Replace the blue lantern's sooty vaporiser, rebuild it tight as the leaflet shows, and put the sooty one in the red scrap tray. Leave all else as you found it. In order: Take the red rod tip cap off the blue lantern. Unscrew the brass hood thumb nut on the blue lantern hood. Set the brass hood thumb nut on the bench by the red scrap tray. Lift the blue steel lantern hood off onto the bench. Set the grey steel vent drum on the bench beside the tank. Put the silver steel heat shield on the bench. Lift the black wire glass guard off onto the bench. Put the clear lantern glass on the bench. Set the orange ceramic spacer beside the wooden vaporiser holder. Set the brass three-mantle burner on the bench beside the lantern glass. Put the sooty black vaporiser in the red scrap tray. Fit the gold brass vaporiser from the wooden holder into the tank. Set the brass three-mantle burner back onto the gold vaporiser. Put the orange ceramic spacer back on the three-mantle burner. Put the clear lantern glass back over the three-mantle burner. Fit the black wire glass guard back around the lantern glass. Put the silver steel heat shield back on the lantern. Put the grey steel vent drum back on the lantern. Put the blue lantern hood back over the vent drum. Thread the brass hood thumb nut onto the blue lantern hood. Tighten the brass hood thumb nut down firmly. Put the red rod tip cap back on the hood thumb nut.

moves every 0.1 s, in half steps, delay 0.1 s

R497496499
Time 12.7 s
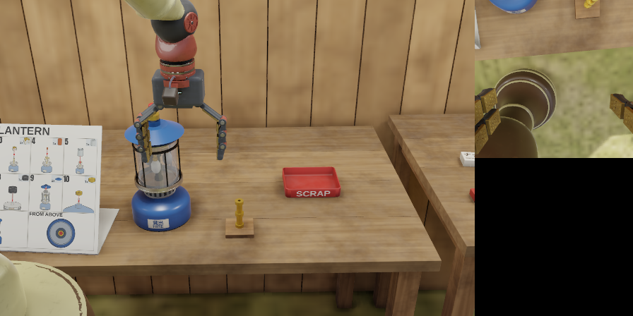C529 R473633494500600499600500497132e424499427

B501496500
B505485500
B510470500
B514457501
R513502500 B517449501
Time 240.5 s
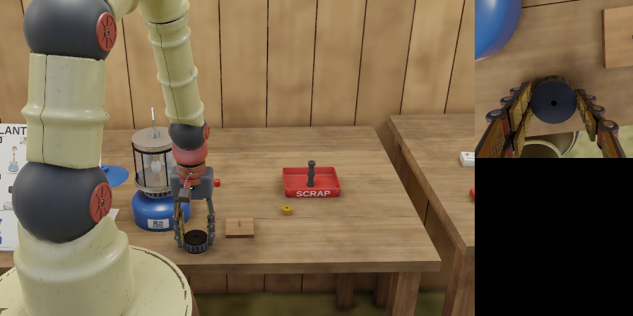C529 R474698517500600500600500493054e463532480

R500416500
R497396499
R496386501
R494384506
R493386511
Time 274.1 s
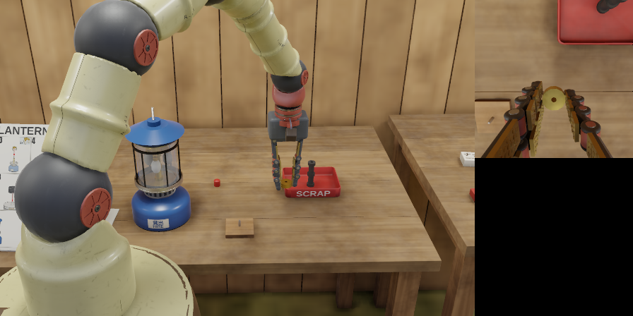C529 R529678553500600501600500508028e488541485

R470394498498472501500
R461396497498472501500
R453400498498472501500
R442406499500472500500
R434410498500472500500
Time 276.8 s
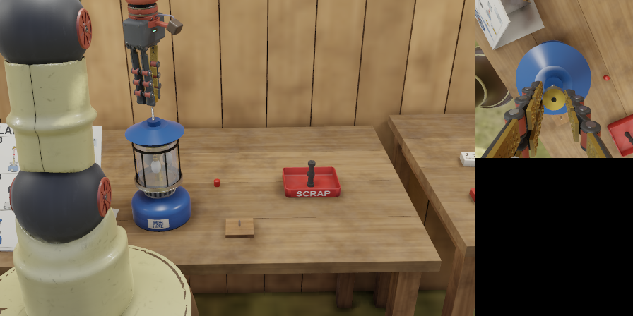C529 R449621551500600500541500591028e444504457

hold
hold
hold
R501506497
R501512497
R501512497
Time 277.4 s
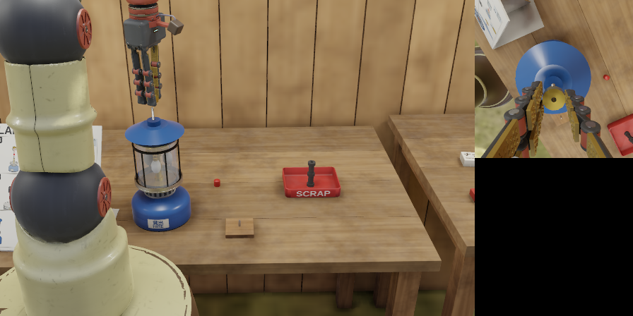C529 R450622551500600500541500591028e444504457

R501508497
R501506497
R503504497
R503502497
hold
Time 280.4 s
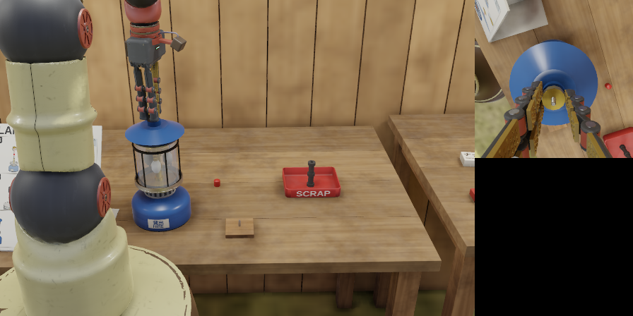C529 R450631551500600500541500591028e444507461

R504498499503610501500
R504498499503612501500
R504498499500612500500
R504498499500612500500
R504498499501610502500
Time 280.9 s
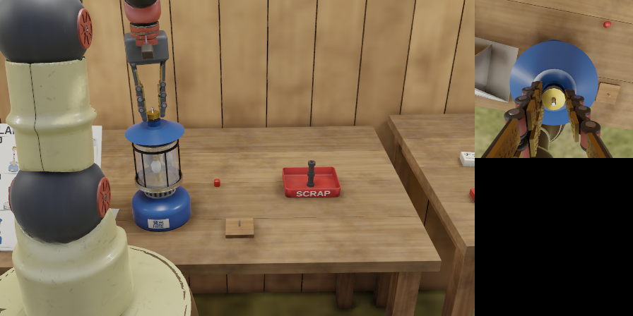C529 R450631551501600500599500513028e444507461

R504498499503610501500
R504498499502612499500
R502498499500612500500
R504498499501610502500
R503498497503610501500
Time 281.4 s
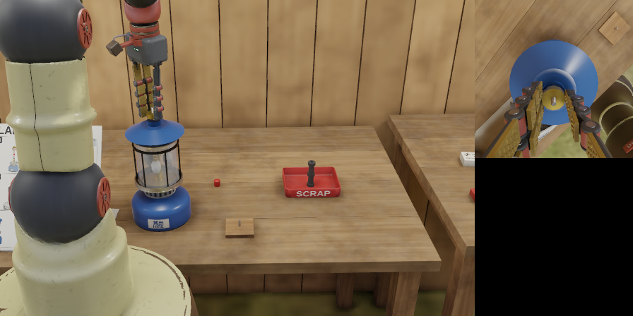C529 R450631551500600499562499421028e444507461

R503498497502612499500
R504498499500612500500
R504498499500610500500
R503498497500610500500
R503498497500612500500
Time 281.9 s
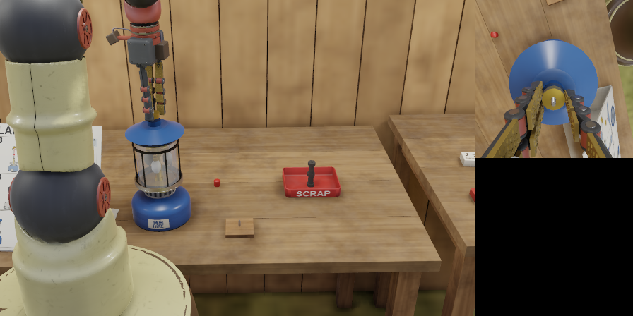C529 R450631551500600499465499406028e445507461

R503498497500612500500
R501498497500610500500
R502498499500602500500
R503498497500566500500
hold
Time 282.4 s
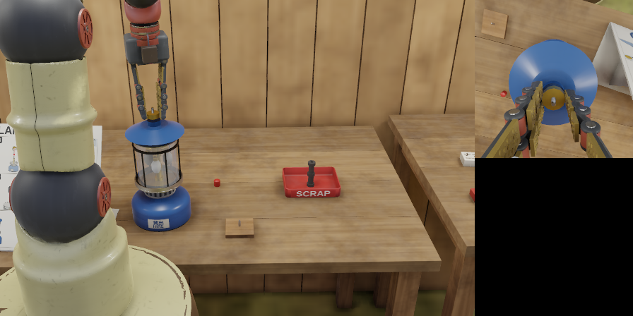C529 R450631551500600499403500476028e444507461

R503498497500504500500
hold
R503498497500500500515
R503498497500500500509
hold
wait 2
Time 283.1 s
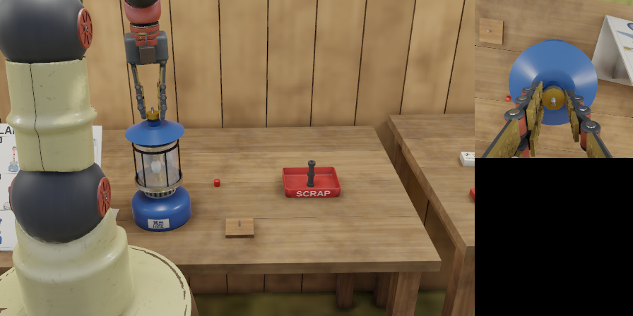C529 R450631551500600500402500481029e444507461

hold
R499498498500492500500
R499498498500454500500
R501496497500412500500
R503496497500392500500
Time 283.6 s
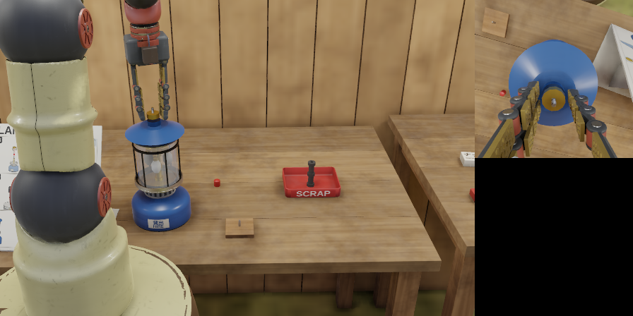C529 R450632551500600499409500459037e444507461

R503496497500390500500
R501496497500390500500
R501496497500390500500
R502496499500388500500
R504498499500388500500
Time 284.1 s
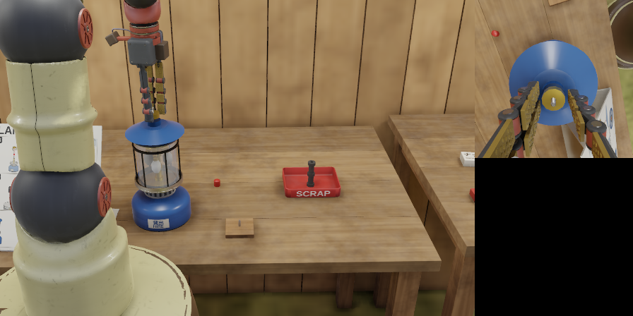C529 R450631551501600499488499401037e444507461

R503498497500390500500
R503498497500390500500
R501496497500390500500
R502496499500390500500
R502496499500388500500
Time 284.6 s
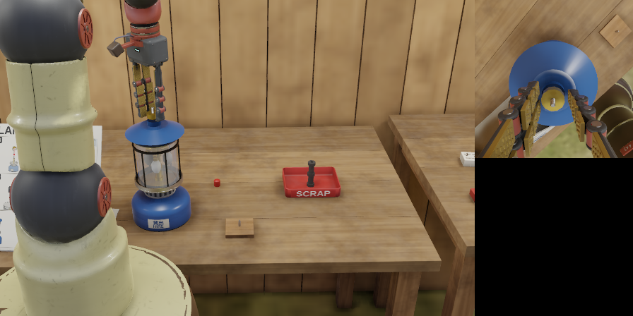C529 R450632551500600500579499438037e444507461

R501496497500388500500
R501496497500390500500
R501496497500390500500
R502498499500390500500
R502498499502390499500
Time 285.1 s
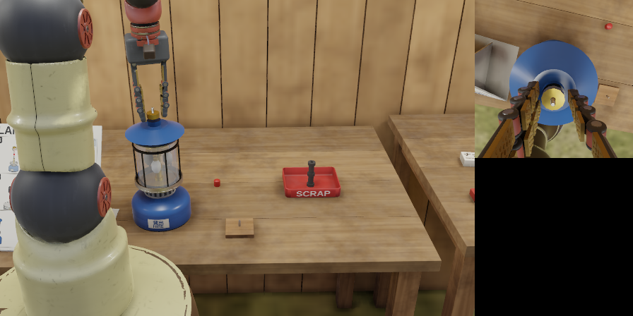C529 R450631551500600500593500536037e444507461

R501496497502388499500
R501496497500388500500
R501496497500390500500
R501498497500390500500
R501496497502390499500
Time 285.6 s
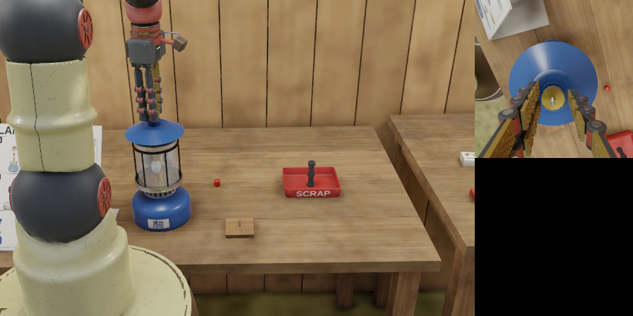C529 R450631551500600500518500598037e445507461

R501496497502388499500
R501496497499388498500
R501498497499390498500
R499498498500390500500
R501496497500396500500
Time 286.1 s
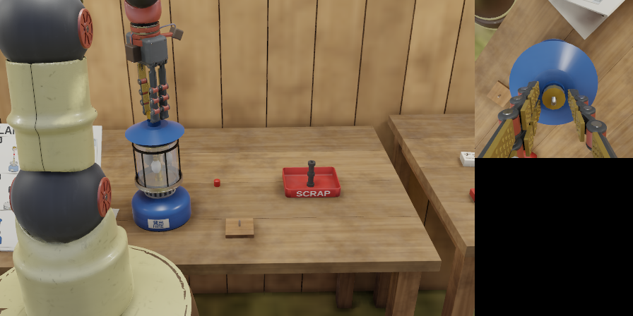C529 R450631551500600500425500566037e444508461

R501496497500434500500
Re502494512
hold
R501498497501500502482
hold
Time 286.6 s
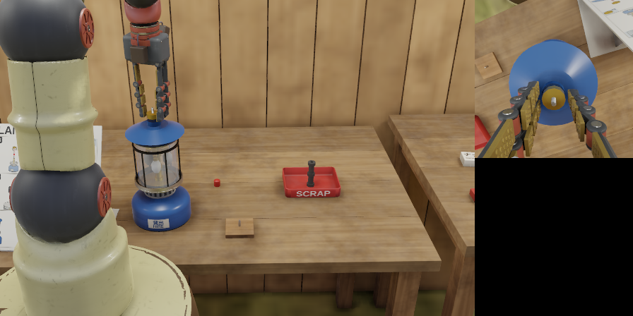C529 R450631551500600499405500532037e444507461

hold
hold
hold
hold
hold
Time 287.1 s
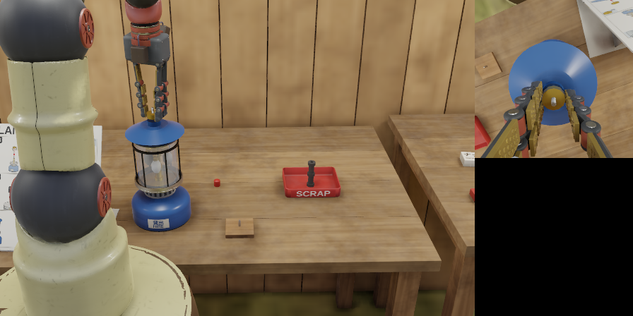C529 R450631551499600500405500532028e445507461

hold
R501496497500508500500
R501496497500546500500
R501496497500588500500
R502496499500606500500
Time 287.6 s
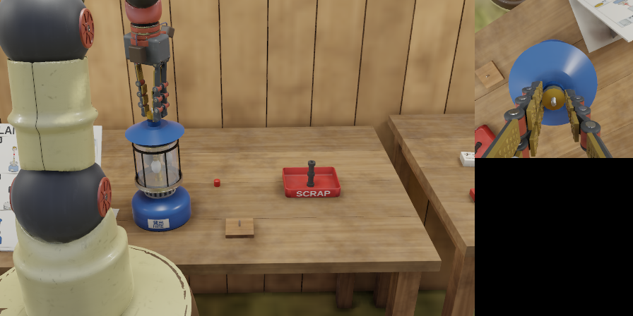C529 R450631551499600500415500552028e445507461

R504496499500610500500
R504496499500612500500
R504496499500612500500
R502496499500610500500
R502496499500610500500
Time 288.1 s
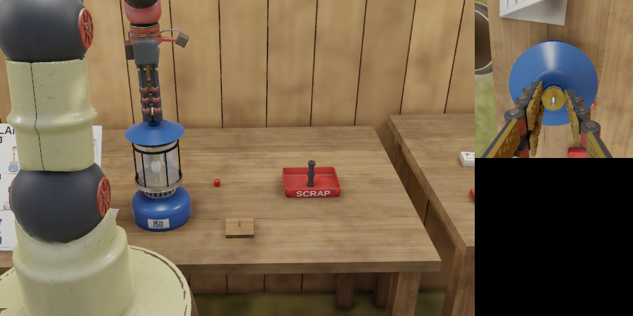C529 R450631551500600500501500600028e445507461

R502496499501610502500
R504496499501612502500
R504496499501612502500
R504496499500610500500
R504496499500610500500
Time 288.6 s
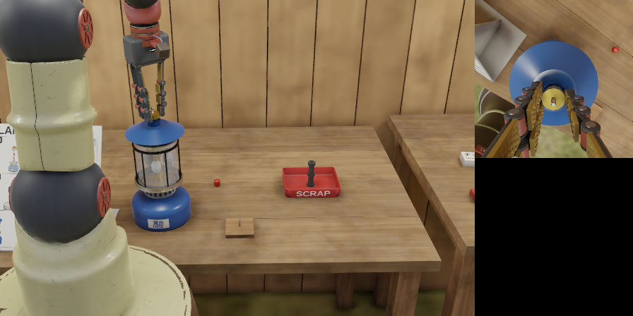C529 R450631551500600500586500551028e444507461

R504496499501612502500
R504496499501612502500
R504496499501612502500
R503496497501610502500
R503496497502610499500
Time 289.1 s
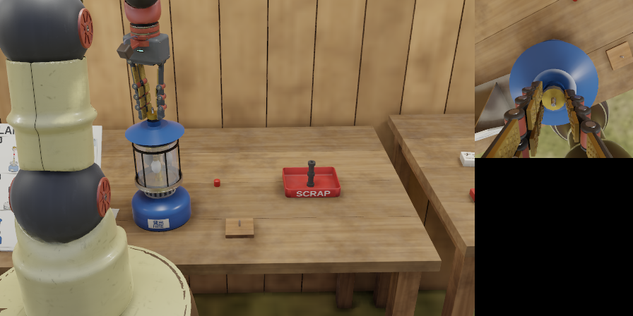C529 R450632551500600499588499453028e444507461

R503496497502612499500
R503496497501612502500
R504496499501610502500
R503496497500610500500
R501496497500612500500
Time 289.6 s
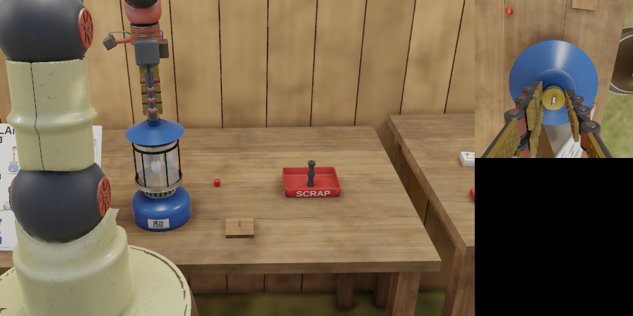C529 R450632551500600499506499400028e445507461

R501496497500612500500
R503496497500610500500
R504496499500610500500
R504496499500612500500
R503496497500604500500
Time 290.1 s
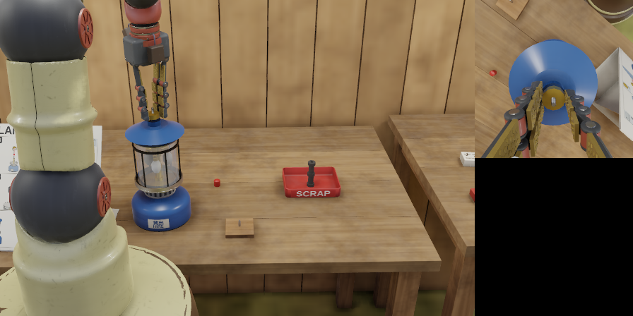C529 R450632551500600500417500444028e445507461

R503496497500566500500
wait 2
R503496497500500500500
hold
R503496497500500500514
R503496497500498500509
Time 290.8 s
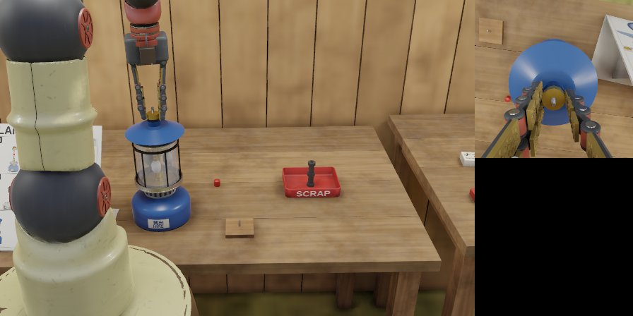C529 R450632551500600500402500481028e444507461

hold
hold
hold
hold
R500498500500492500500
R499498498500454500500
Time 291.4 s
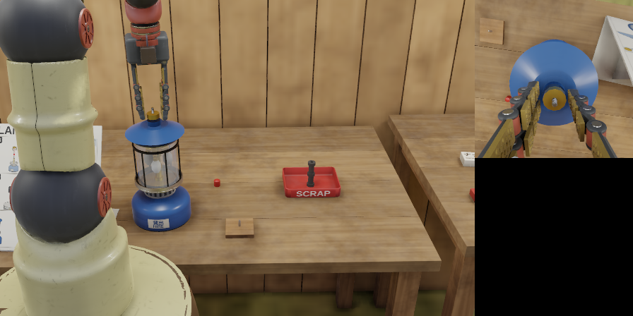C529 R450631551500600500402500480037e445507461

R501496497500414500500
R503496497500394500500
R503496497500390500500
R501498497500388500500
R501498497500388500500
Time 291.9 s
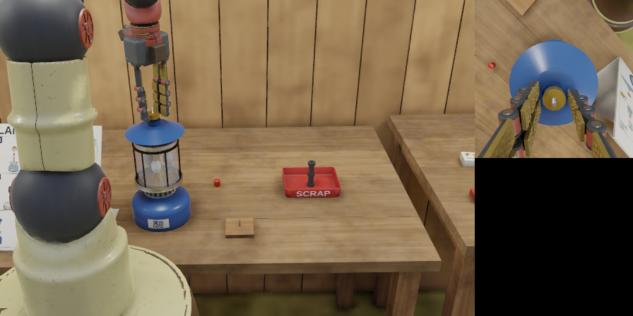C529 R450631551500600499441500420037e444507461

R501498497500390500500
R501496497500390500500
R503496497500390500500
R503496497500390500500
R504498499500388500500
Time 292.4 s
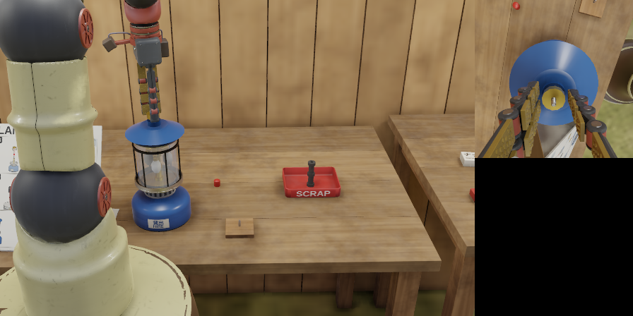C529 R450631551500600500538499408037e444507461

R502498499500388500500
R501498497500390500500
R501496497500390500500
R501496497502390499500
R502496499502390499500
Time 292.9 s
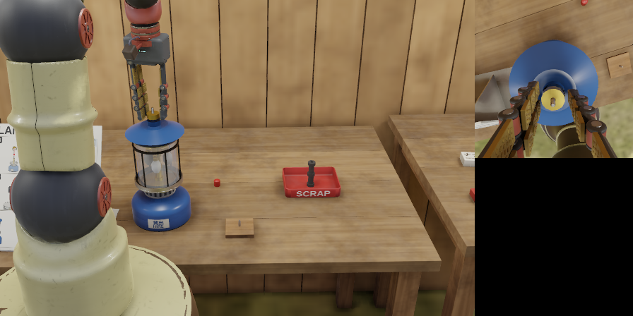C529 R450632551500600500599500485037e444507461

R501498497500388500500
R501498497500388500500
R502498499500390500500
R502496499499390498500
R501496497501390497500
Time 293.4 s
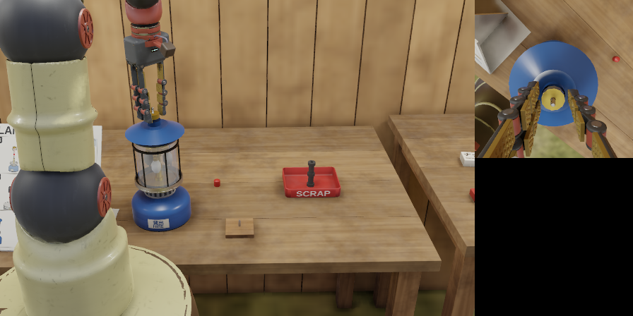C529 R450632551500600500564500577037e445507461

R501496497502388499500
R501496496500388500500
R501498497500390500500
R499498498500390500500
R501498497500390500500
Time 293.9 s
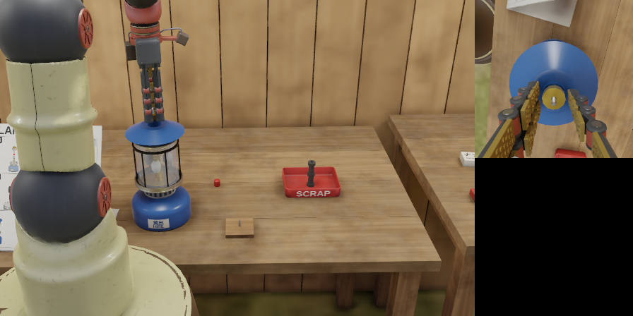C529 R450631551500600500467500594037e445507461

R501496497500390500500
R501496497500396500500
R501496497502434499500
R501498497502476499500
hold
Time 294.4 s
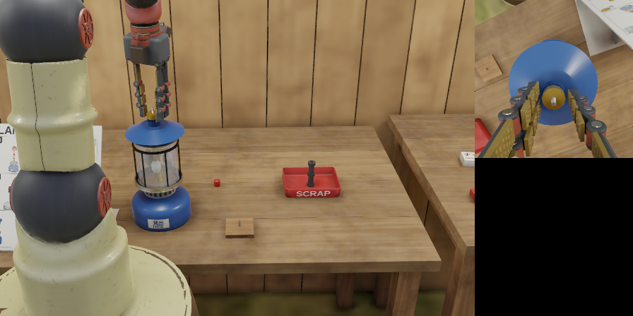C529 R450632551500600500406500533037e444507461

R501496497500500500482
hold
hold
hold
hold
hold
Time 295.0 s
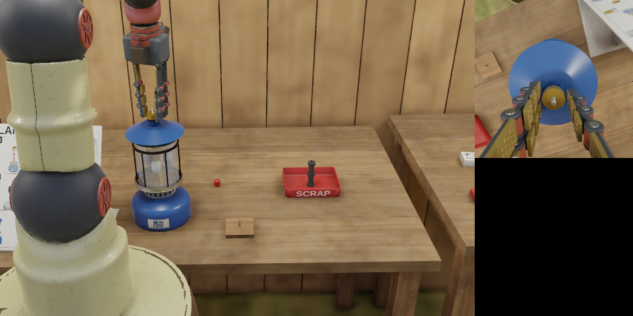C529 R450631551500600500405500531030e444507461

hold
hold
R501498497500508500500
R501498497500546500500
R501498497501588502500
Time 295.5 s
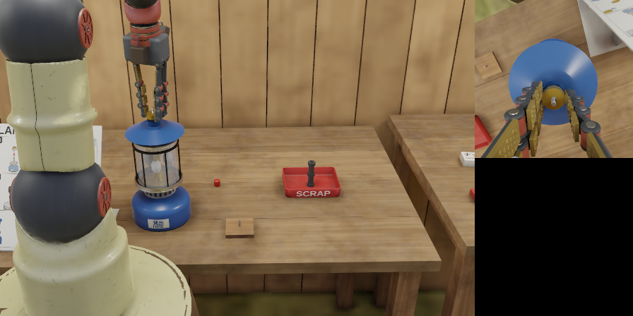C529 R450631551500600500406500533028e444507461

R501498497501608502500
R501498497501610502500
R501498497501610502500
R501498497501610502500
R502498499501612502500
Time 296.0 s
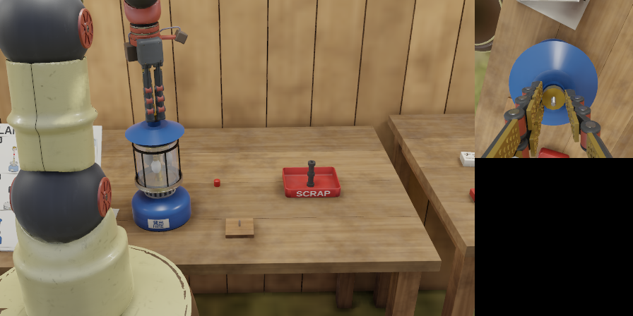C529 R450632551500600500470500595028e444507461

R502498499501612502500
R502498499501610502500
R502498499501610502500
R502498499501612502500
R502498499501612502500
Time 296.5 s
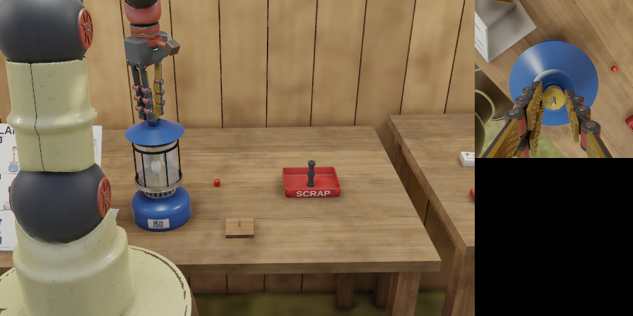C529 R450632551500600500566500575028e444507461

R502498499501610502500
R502498499500610500500
R502498499500612500500
R504498499503612501500
R504498499503610501500
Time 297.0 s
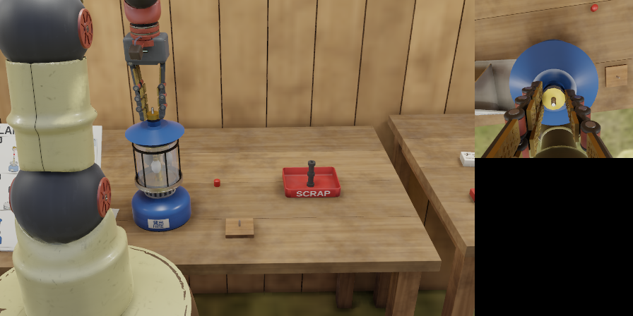C529 R450632551500600499598499482028e444508461

R504498499500610500500
R504498499500612500500
R504498499502612499500
R504498499502610499500
R504498499502610499500
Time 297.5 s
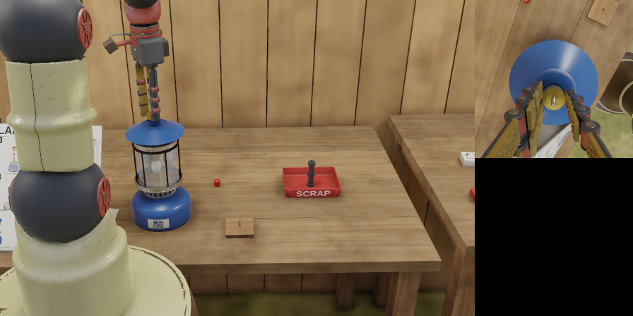C529 R450632551500600499535499406028e444508461

R504498499500612500500
R503498497500612500500
R503498497502610499500
R503498497502610499500
R503498497500612500500
